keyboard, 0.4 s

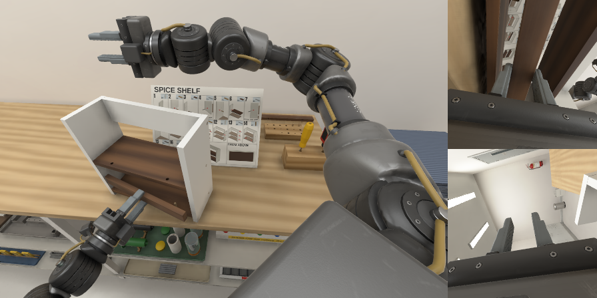R -272 112 460, -99 2 15, 2 100 0, 32. L -243 481 315, 44 -7 90, -2 -100 -6, 35. Base. Head -38 42. Camera 559, 0 67 74, 100 0 0

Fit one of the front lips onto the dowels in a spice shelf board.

L> d4 r1 w9 q4 x35
